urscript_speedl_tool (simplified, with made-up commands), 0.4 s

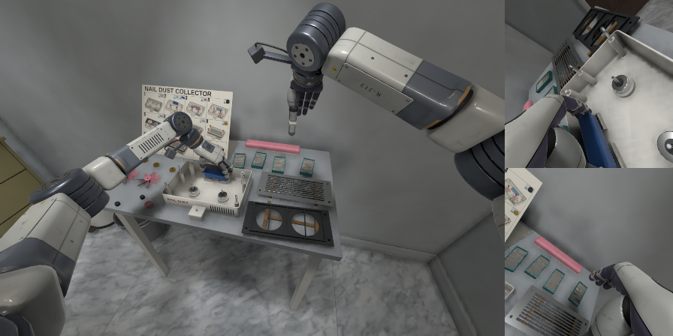R 111 240 480, 0 100 0, 23 0 97, 96, tips 15 -12 123, 21 106 124, 4 106 125, -13 107 122, -28 104 102. L -141 495 556, -1 98 17, -97 -5 22, 84, tips 15 1 125, 24 -98 126, 6 -98 126, -10 -42 56, -22 -42 51. Base. Head 13 40. Camera 540, 0 65 76, 100 0 0

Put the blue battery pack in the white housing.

right: speedl(in_tool([0.000, 0.000, 0.000, 0.00, 0.00, 0.00]), a=5)
right: rq_move(0)
right: set_thumb([0.000, 0.000, 0.000])
right: set_index([0.000, 0.000, 0.000])
right: set_middle([0.000, 0.000, 0.000])
right: set_ring([0.000, 0.000, 0.000])
right: set_little([0.000, 0.000, 0.000])
left: speedl(in_tool([0.010, -0.012, -0.001, 0.00, 0.00, 0.00]), a=5)
left: rq_move(71)
left: set_thumb([0.000, 0.000, 0.000])
left: set_index([0.000, 0.000, 0.000])
left: set_middle([0.000, 0.000, 0.000])
left: set_ring([0.000, 0.000, 0.000])
left: set_little([0.000, 0.000, 0.000])
set_base([0.000, 0.000, 0.000])
set_head([0.00, 0.00])
